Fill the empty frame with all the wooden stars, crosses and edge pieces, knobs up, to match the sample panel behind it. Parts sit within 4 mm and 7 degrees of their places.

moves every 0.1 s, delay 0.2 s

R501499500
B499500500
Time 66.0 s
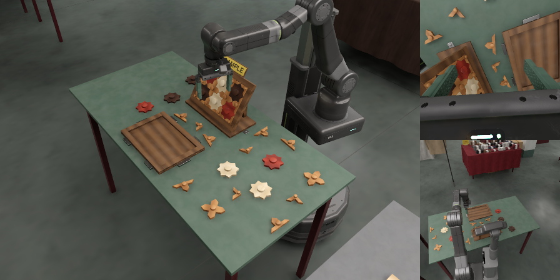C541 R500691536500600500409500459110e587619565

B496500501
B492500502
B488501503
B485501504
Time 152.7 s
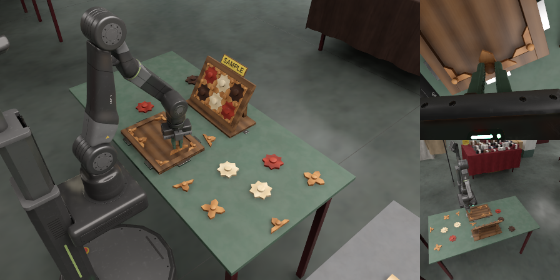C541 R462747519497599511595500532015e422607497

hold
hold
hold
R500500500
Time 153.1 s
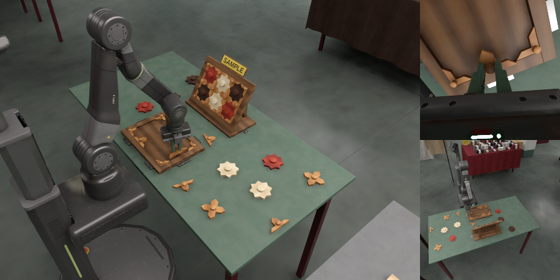C541 R462748519496599511594500533015e423608498

R500501500
hold
R500500500
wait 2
R500501499
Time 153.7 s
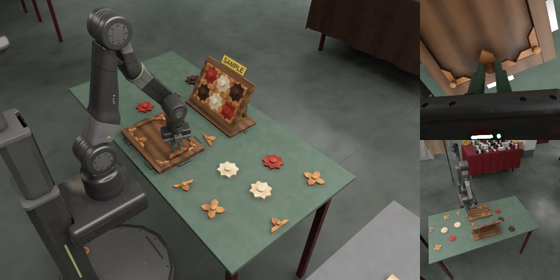C541 R462749519496599511594500533015e424608498

R499504499
R499506500
R500506500
R500505499
R500505498
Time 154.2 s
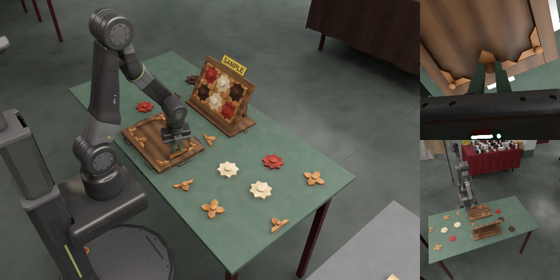C541 R462751519496599511594500533015e426609500

R501504498
R501503499500500500513
hold
hold
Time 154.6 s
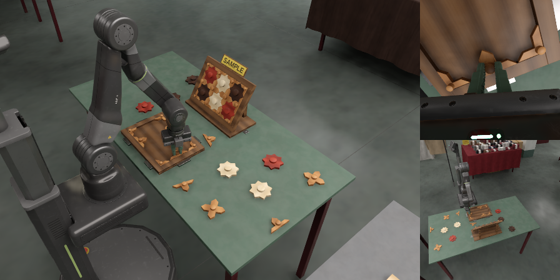C541 R462753518496599511594500533015e428610501

hold
hold
hold
R499500500
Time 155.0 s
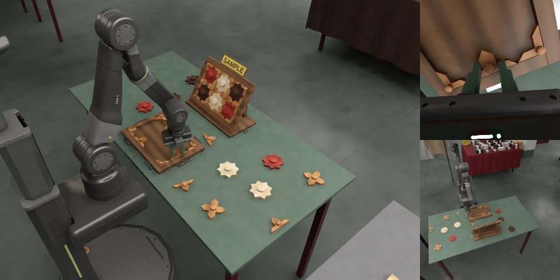C541 R462753518496599511594500533028e428610501

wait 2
R501488498
R505477495500502500510
R516476485500507499500
R528482474499513500500
R535489468499516500500
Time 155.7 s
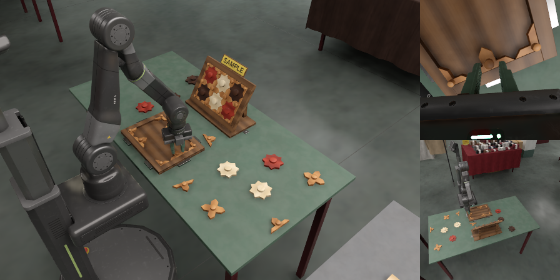C541 R464747516496599511595500530029e423607495

R538495466498516500500
R538498464498516500500
R539500464498517500500
R539501464498517500500
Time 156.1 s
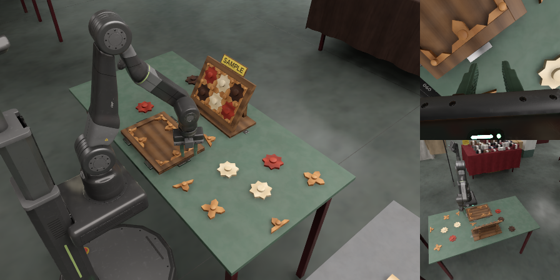C541 R480743503499599510600501508038e430608489

R539501465498517499500
R538500465498517499500
R538500464498517500500
R538500464498517500500
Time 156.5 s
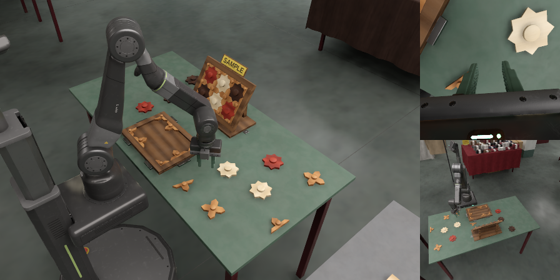C541 R499743486501600508598500479038e441612485

R538500465498517500500
R538500465498517500500
R538500465498517501500
R537500465498516501500
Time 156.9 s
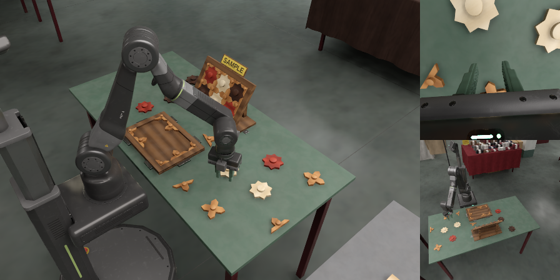C541 R514743472502600505590501457038e452617479

R537500465498516500500
R537499465498517500500
R537499466499517500500
R537500466499516500500
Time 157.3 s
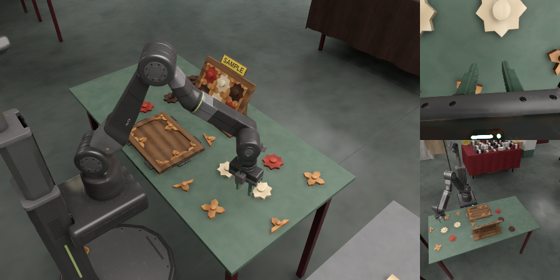C541 R534743455501600502575500433038e464625472

R536501466499516501500
R533504468499515501500
R529508472499514500500
R519511482499509500500
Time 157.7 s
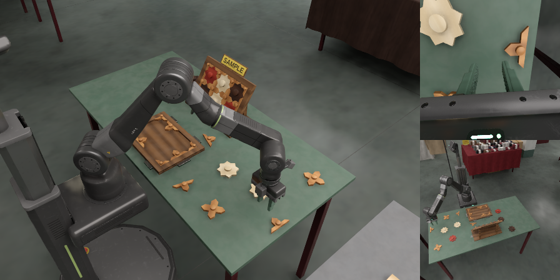C541 R548743442500600501558501419038e475636465

R509512491499504500500
R503507497
hold
hold
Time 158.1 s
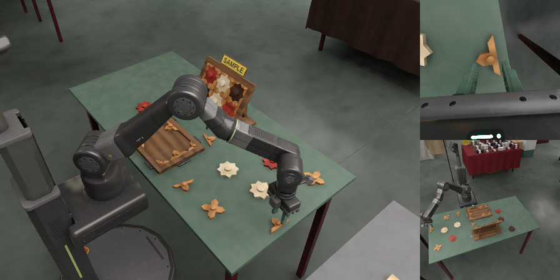C541 R556748435499600500549500413038e481643463

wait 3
R498499500
R498498501
R498498501
hold
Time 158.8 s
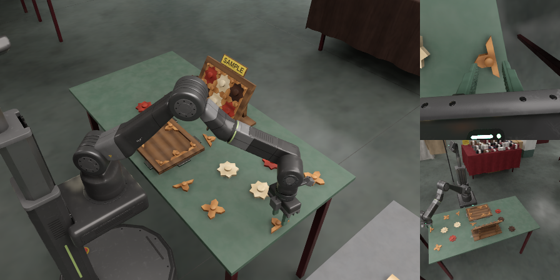C541 R556749435500600500549500413038e481643463

R499499500500501500500
hold
R499503500
R499509500
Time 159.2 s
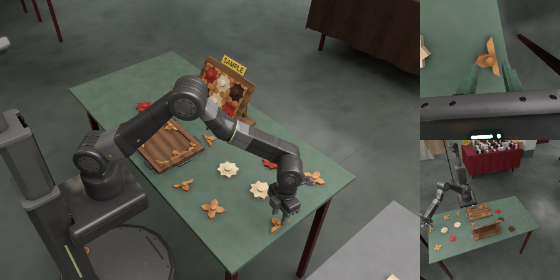C541 R556748435500600500548500412038e481643463

R499513500
R498512500
R498509500
R499506500
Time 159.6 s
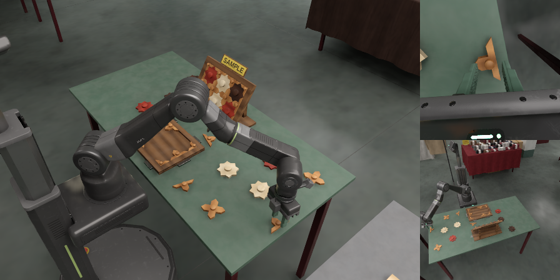C541 R556753435499600500548500412038e482645462

R499503501
hold
hold
R499499500500500500462
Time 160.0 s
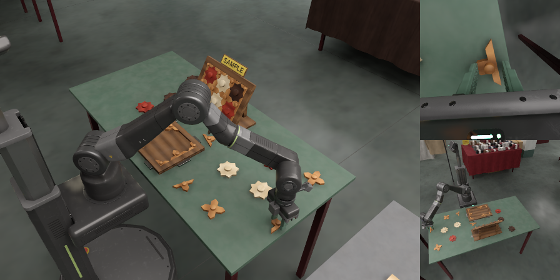C541 R556755435500600500548500412038e483646462

hold
hold
hold
hold
hold
